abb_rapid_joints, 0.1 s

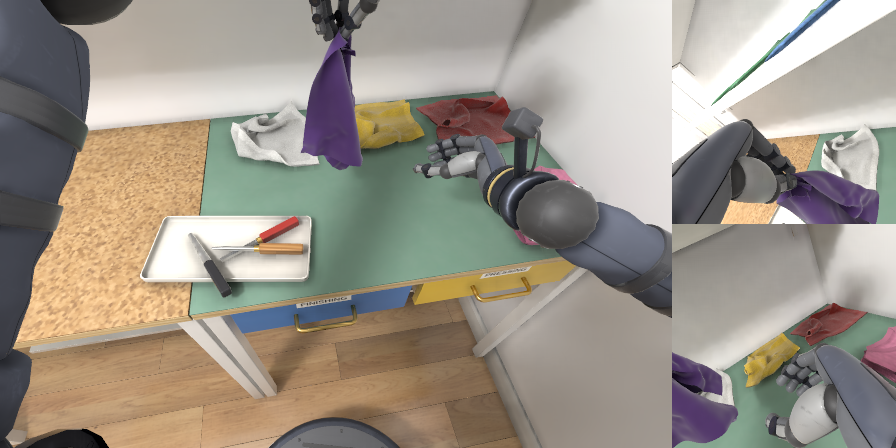R joints 48 53 -55 131 -161 61 -52, 547 -110 991, 44 75 -50, 86 -51 0, 35, tips 15 22 124, 21 71 125, 4 72 126, -12 72 121, -28 74 109. L joints 121 -3 -104 67 71 -114 108, 607 40 1162, 20 28 -94, -55 -76 -34, 0, tips 14 -40 125, 19 -53 126, 4 -50 125, -12 -47 122, -28 -49 109. Torso joints 639. Base. Head 5 52. Camera 125 6 1344, 61 5 -79, 9 -100 0
T_ROB_R: MoveAbsJ [47.7,53.4,-55.3,130.6,-161.4,60.7,-52.3], vmax, fine, tool0;
T_ROB_R: g_MoveTo 34.5;
T_ROB_R: Set_thumb [14.8,21.9,124.4];
T_ROB_R: Set_index [21.0,71.3,125.2];
T_ROB_R: Set_middle [3.8,71.5,125.7];
T_ROB_R: Set_ring [-12.1,72.1,121.3];
T_ROB_R: Set_little [-27.8,73.8,109.2];
T_ROB_L: MoveAbsJ [120.7,-2.6,-103.9,67.3,71.1,-114.3,108.3], vmax, fine, tool0;
T_ROB_L: g_MoveTo 0.0;
T_ROB_L: Set_thumb [14.5,-40.0,125.2];
T_ROB_L: Set_index [19.4,-52.7,126.2];
T_ROB_L: Set_middle [3.7,-50.1,125.1];
T_ROB_L: Set_ring [-12.2,-46.7,121.7];
T_ROB_L: Set_little [-27.7,-49.1,109.4];
Set_torso [639.0];
Set_base [0.0,0.0,0.0];
Set_head [4.9,51.9];

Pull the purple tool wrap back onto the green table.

T_ROB_R: g_MoveTo 34.0;
T_ROB_R: Set_thumb [15.4,22.0,123.8];
T_ROB_R: Set_index [20.8,70.8,125.0];
T_ROB_R: Set_middle [3.8,71.1,125.8];
T_ROB_R: Set_ring [-12.2,72.1,121.4];
T_ROB_R: Set_little [-27.8,73.7,109.2];
T_ROB_L: g_MoveTo 0.1;
T_ROB_L: Set_thumb [17.2,-64.3,115.5];
T_ROB_L: Set_index [19.5,-37.2,119.9];
T_ROB_L: Set_middle [4.3,-45.2,122.7];
T_ROB_L: Set_ring [-12.1,-47.5,121.7];
T_ROB_L: Set_little [-27.7,-49.3,109.4];
Set_base [-0.1,0.0,0.0];
